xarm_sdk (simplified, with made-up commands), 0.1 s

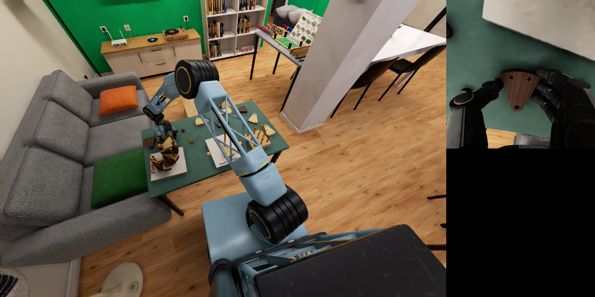R 744 402 784, 0 0 -100, -30 95 0, 64, tips 0 -46 176, 30 38 178, 0 41 179, -30 36 178. Base. Camera 9 185 1639, 54 -14 -83, -25 -97 0
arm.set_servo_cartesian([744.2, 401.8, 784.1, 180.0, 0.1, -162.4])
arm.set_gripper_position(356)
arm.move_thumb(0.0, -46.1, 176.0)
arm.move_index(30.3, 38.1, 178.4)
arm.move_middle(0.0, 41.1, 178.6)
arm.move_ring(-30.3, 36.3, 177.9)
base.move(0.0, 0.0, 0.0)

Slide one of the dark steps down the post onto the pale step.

arm.set_servo_cartesian([743.9, 401.5, 783.7, 180.0, 0.1, -162.4])
arm.set_gripper_position(383)
arm.move_thumb(0.0, -49.2, 175.9)
arm.move_index(30.3, 26.1, 178.4)
arm.move_middle(0.0, 43.3, 177.5)
arm.move_ring(-30.3, 24.3, 177.9)
base.move(-0.1, 0.0, 0.0)
